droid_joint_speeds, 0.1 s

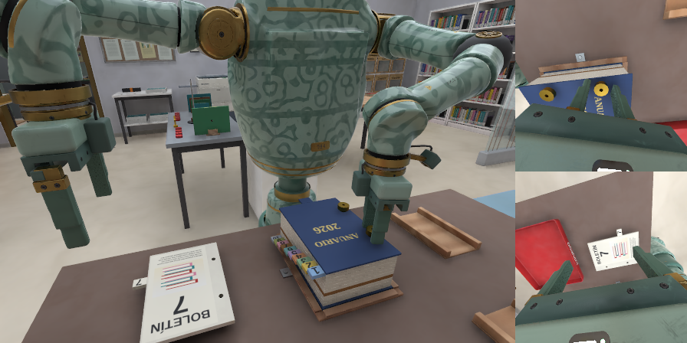R joints -1 98 -4 107 -113 93 83, 363 -500 230, -1 0 -100, -100 9 1, 110. L joints 84 0 -104 81 107 -89 -5, 418 -61 106, 0 0 -100, 91 -42 0, 38. Torso joints 379. Base. Camera 713 -401 403, -86 33 -40, 37 93 -3

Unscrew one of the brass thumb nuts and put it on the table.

[-0.01, 0.00, 0.01, 0.01, 0.00, 0.00, 0.01, 0.00, -0.18, 0.03, 0.20, -0.03, -0.11, -0.20, -2.02, 0.65, 0.000, 0.000, 0.000, 0.00]
